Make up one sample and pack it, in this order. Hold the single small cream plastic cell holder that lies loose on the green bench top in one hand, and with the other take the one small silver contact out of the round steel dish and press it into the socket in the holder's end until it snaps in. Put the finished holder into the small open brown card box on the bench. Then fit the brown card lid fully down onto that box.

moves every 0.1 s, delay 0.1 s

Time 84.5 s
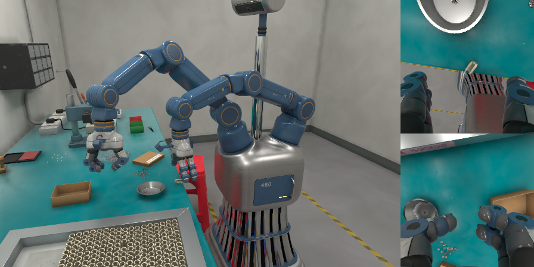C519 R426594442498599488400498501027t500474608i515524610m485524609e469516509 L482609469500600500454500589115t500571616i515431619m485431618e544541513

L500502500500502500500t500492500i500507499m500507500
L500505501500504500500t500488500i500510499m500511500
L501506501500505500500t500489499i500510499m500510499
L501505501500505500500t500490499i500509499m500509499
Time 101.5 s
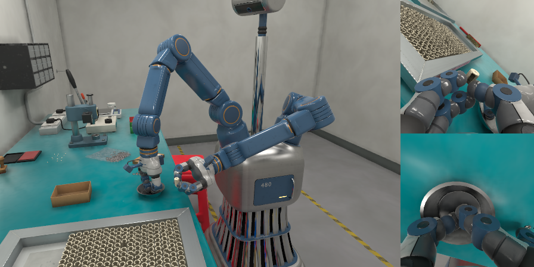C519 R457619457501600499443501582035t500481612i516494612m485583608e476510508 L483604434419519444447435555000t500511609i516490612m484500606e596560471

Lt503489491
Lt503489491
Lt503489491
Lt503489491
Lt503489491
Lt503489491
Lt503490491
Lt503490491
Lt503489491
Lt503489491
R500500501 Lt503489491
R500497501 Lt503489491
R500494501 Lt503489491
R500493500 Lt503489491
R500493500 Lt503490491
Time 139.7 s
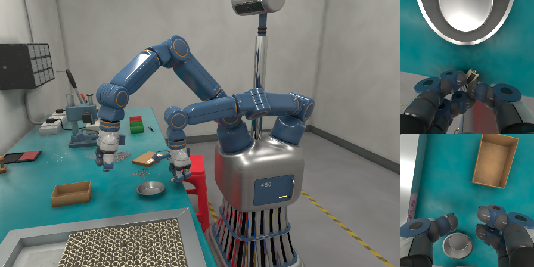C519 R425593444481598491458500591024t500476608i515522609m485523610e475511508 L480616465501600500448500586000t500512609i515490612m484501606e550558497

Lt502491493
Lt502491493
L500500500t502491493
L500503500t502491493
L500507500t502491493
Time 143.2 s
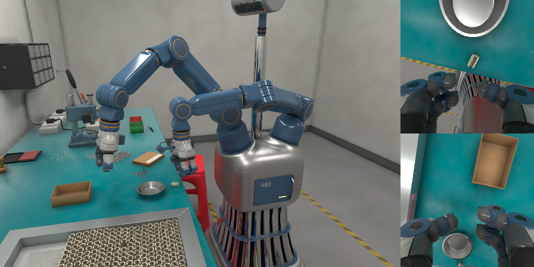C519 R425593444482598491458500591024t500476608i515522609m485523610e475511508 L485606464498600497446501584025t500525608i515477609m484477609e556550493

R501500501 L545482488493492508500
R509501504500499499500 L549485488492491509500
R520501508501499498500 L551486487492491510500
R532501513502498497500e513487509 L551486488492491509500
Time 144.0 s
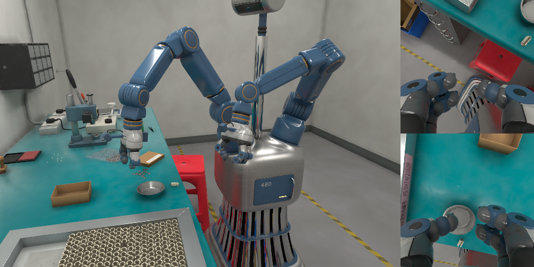C519 R448595453490599495454500589024t500476608i515522609m485523610e487501514 L529592452474591468424501565025t500525608i515477609m484477609e612514493

R546505519503498494500 L527492494496495505500
R542513517502498495500 L515496496498497503500
R537520515502498495500
R527523511502498496500
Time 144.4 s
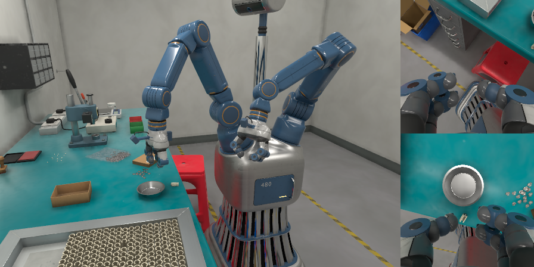C519 R467600461498600498451500587024t500476608i515522609m485523610e494497516 L537589451471588463421499561025t500525608i515477609m484477609e619511497

R518523508
R512519505500499499500
R509514503500499499500
R505508502501500499500
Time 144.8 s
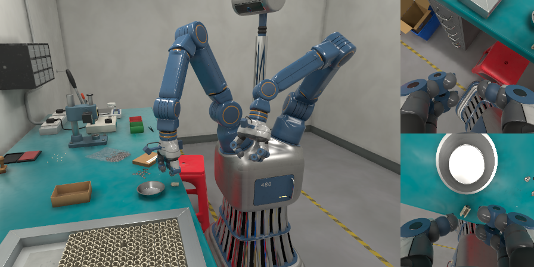C519 R473609463500600499450501587024t500476608i515522609m485523610e491499514 L537590451471588463421500561025t500525608i515477609m484477609e618511497

hold
hold
R500508500500501500500
R500517500500503500500
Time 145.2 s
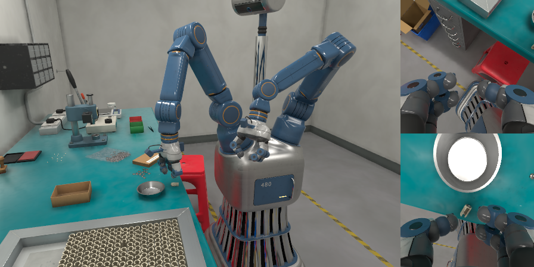C519 R474611464500600500451500587024t500476608i515522609m485523610e489500513 L537589451471588463421500561025t500525608i515477609m484477609e618511497

R499518500
R500515501499502500500
R500512501499501500500
R500509500
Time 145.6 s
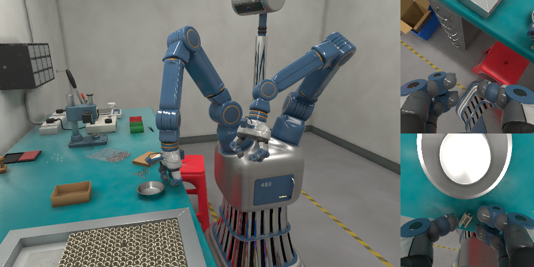C519 R474618464501600500453501588024t500476608i515522609m485523610e484503511 L537589451471588463421500561025t500525608i515477609m484477609e618511497

R500507500e492506499
R500505500
R500504501
R500503500
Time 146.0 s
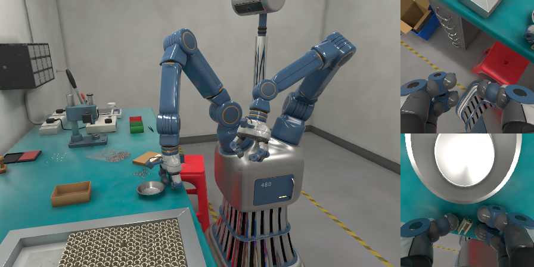C519 R474621464500600499453501588023t500477608i515522609m485523610e482505511 L537589451471588463421500561025t500525608i515477609m484477609e618511497

Rt500499500
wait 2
Rt500504501i500495500m500495500
hold
Rm500495500
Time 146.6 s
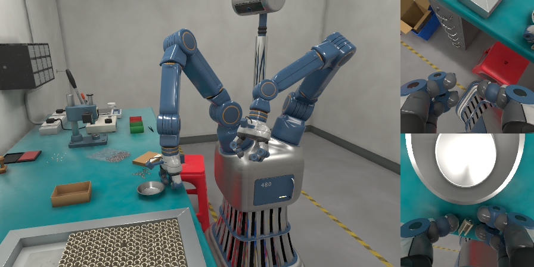C519 R474621463501600499453501588020t500478607i515521609m485521610e481505511 L537589451471588463421500561025t500525608i515477609m484477609e618511497

Rt500505500i500495500m500494499
Rt500505500i500495500m500494499
Rt500505500i500495500m500494500
Rt500505500i500494502m500494502
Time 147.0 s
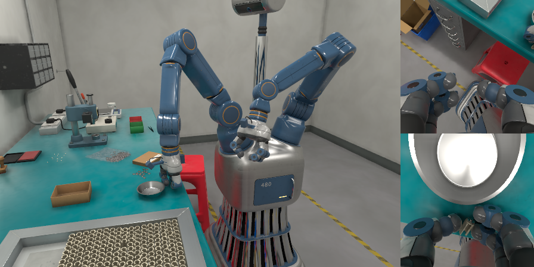C519 R474621463501600499453501588011t500482608i515516610m485515609e481505511 L537590451471588463421500561025t500525608i515477609m484477609e618511497

Rt500505500i500494502m500494502
Rt500502500i500493501m500500499
Rt500499500i500494500
Rt500502499i500500499m500498499
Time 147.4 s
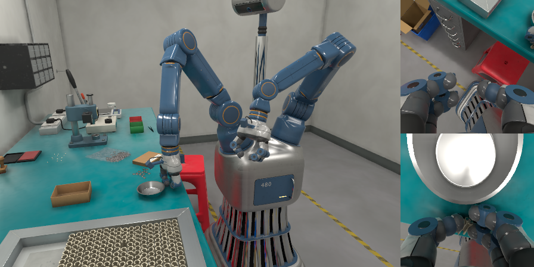C519 R474621463500600499453501588004t500485608i515510611m484511611e482505511 L537589451471588463421500561025t500525608i515477609m484477609e618511497

Rt500503498i500501499m501495499
hold
Ri500500499m501496499
hold
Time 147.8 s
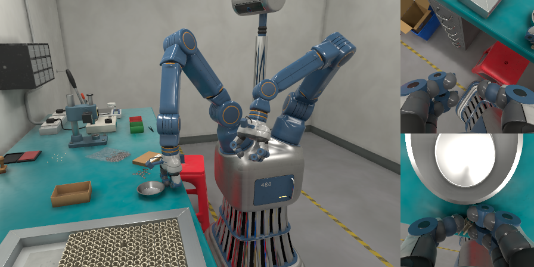C519 R474621464500600499453501588002t500485608i515509610m484511611e481505511 L537589451471588463421500561025t500525608i515477609m484477609e618511497

hold
R500498500
R500493500
R500486500m501497498
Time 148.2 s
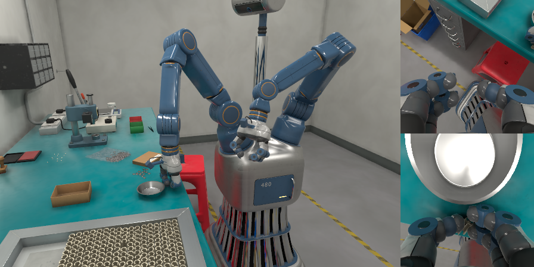C519 R474620464501600500453501588002t500485607i515509610m484511611e483504511 L537590451471588463421500561025t500525608i515477609m484477609e618511497

R500480500
R497472500500499501500
R491468499500497502500
R478472496499492503500
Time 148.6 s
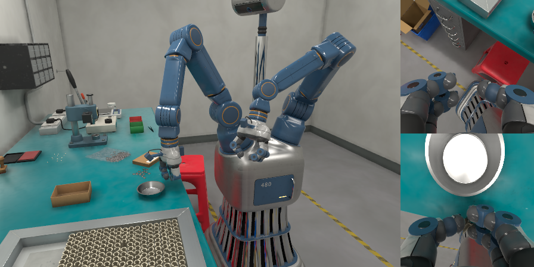C519 R472610463499600499452500588002t500486607i515509610m484511611e492499515 L537590451471588463421500561025t500525608i515477609m484477609e618511497

R465479493498487505500
R459487492497485507500
R459493492497485508500
R459495492497484507500
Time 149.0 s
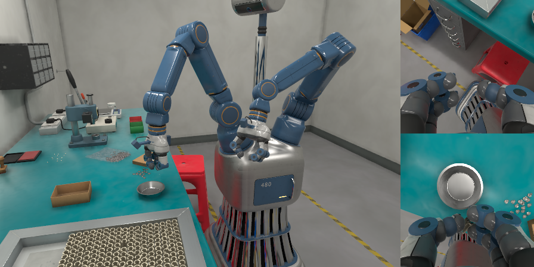C519 R457602460491599495436498577002t500486607i515509610m484511611e491499515 L537590451471588463421500561025t500525608i515477609m484477609e618511497

R458494492497484507500
R459494492497485508500
R459494492497485508500
R459494492497485508500
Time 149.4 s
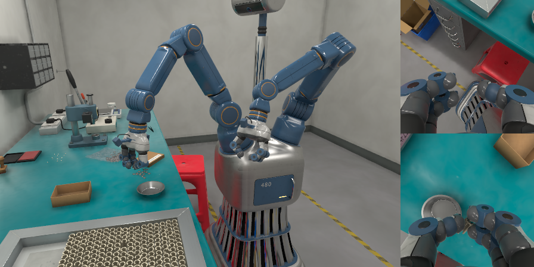C519 R439599457482598488420493559002t500486607i515509610m484511611e485502515 L537589451471588463421500561025t500525608i515477609m484477609e618511497

R459494492497485508500e482511503
R459494492497484507500
R458494493497484507500
R459494492496485508500m502496497
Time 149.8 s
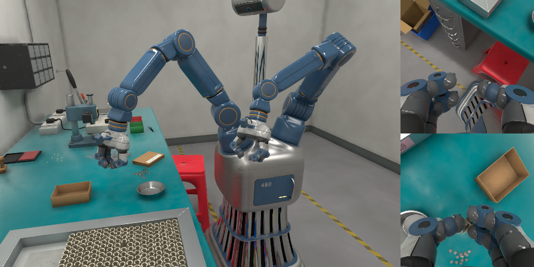C519 R423597454477595480410487542002t500486607i515509610m484511611e479506516 L537590451471588463421500561025t500525608i515477609m484477609e619511497

R459495492496485508500
R459497492497485508500
R462501491497485507500
R470510490497486507500
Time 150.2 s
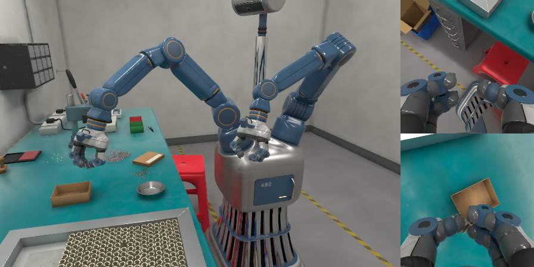C519 R404595450472591469405478520002t500486607i515509610m484511611e469514517 L537589451471588463421500561025t500525608i515477609m484477609e619511497

R479518490498489506500
R488520491498492504500
R494518494498495503500
R498510497
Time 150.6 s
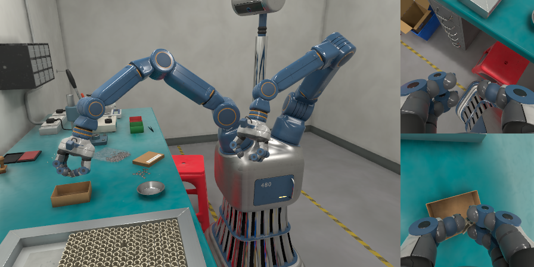C519 R394602446471587461405470504002t500486607i515509610m484511611e460524517 L537590451471588463421500561025t500525608i515477609m484477609e619511497

hold
hold
hold
R497507498501504500500e497505495
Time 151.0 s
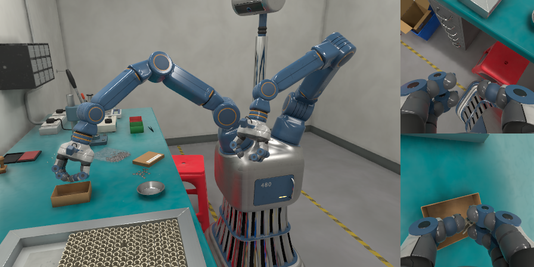C519 R393604445471587460405469503002t500486607i515509610m484511611e459525517 L537590451471588463421500561025t500525608i515477609m484477609e618511497

R495514495502508500500
R495519495502509500500
R497519496502508500500
R498516498501505500500
